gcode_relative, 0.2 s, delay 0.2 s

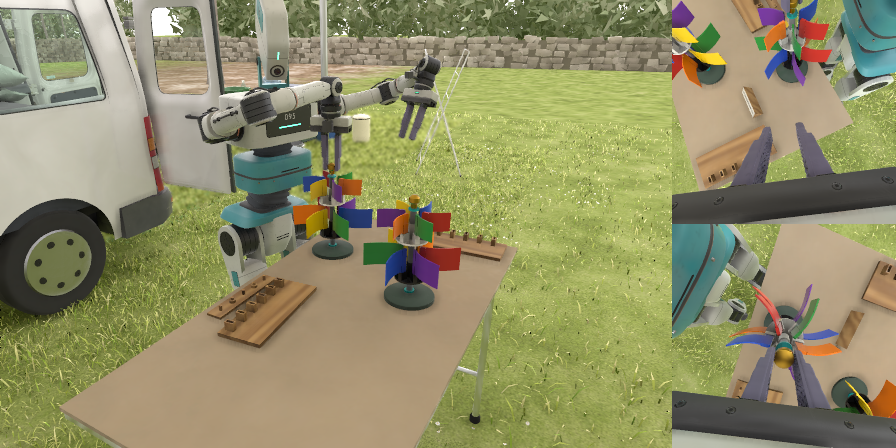R 325 24 1094, 0 0 -100, 89 46 0, 29. L 399 341 1159, -3 -42 -91, -100 5 1, 38. Base. Camera 1439 -1085 1527, -65 66 -38, 71 70 -1

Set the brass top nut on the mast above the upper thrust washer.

T1 G91 G1 X0.0 Y0.0 Z0.0 A-0.1 B0.1 C-5.5 S27.5
